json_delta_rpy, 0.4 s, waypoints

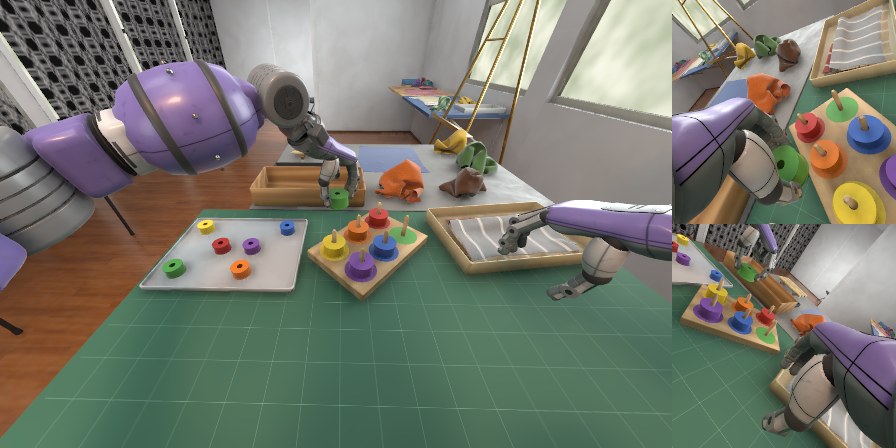R 433 -275 123, 16 7 -98, 92 36 18, 60, tips 15 9 125, 21 84 125, 4 84 125, -13 85 122. L 635 -6 120, 0 0 -100, -69 72 0, 40, tips 14 -17 125, 24 -71 125, 6 -74 125, -10 -43 56. Base. Head 0 37. Camera 220 0 361, 80 0 -60, 0 -100 0

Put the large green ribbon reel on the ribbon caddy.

{"right": {"position": {"x": -0.1, "y": 0.1, "z": -0.4}, "rotation": {"roll": 0.1, "pitch": 0.0, "yaw": 0.0}, "thumb": {"thumb_x": 0.0, "thumb_y": 0.3, "thumb_z": 0.0}, "index": {"index_x": 0.0, "index_y": 0.2, "index_z": 0.0}, "middle": {"middle_x": 0.0, "middle_y": 0.2, "middle_z": 0.0}, "ring": {"ring_x": 0.0, "ring_y": 0.2, "ring_z": 0.0}}, "left": {"position": {"x": -15.1, "y": -152.4, "z": -10.2}, "rotation": {"roll": -0.1, "pitch": -0.1, "yaw": 0.0}, "grip": 0.27, "thumb": {"thumb_x": 0.1, "thumb_y": -15.4, "thumb_z": -2.2}, "index": {"index_x": -0.8, "index_y": 7.0, "index_z": -1.4}, "middle": {"middle_x": 0.6, "middle_y": 8.4, "middle_z": -2.9}, "ring": {"ring_x": 0.0, "ring_y": -0.1, "ring_z": 0.0}}, "base": {"forward": -0.1, "left": -0.2, "turn_left": 0.0}, "head": {"pan": 0.1, "tilt": 0.0}}
